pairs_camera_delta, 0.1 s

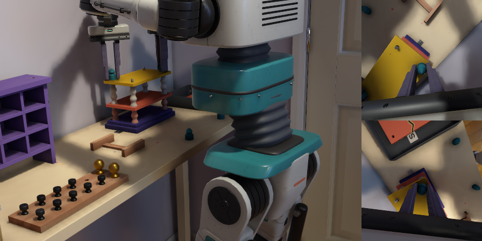R -65 -192 1742, 4 95 29, 38 26 -89, 25. L -232 -154 1636, 4 96 29, -96 12 -27, 26. Base. Camera 510, -4 -96 -29

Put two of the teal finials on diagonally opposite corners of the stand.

R: position x=+0 y=+0 z=+0 grip=+14 | L: position x=+0 y=+0 z=+0 grip=+15 | base forward=+0 left=+0 turn_left=+0.0
